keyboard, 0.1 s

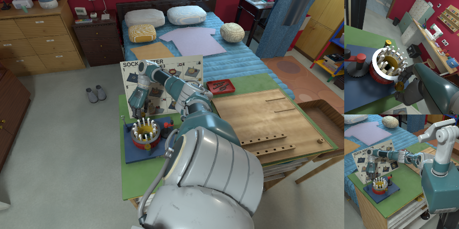R -145 643 539, -1 100 0, -48 0 -88, 30, tips 15 24 125, 24 69 125, 6 69 125, -10 40 66, -21 39 59. Base. Head -70 50. Camera 741, 0 77 64, 100 0 0

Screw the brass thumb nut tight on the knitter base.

> f1 s1
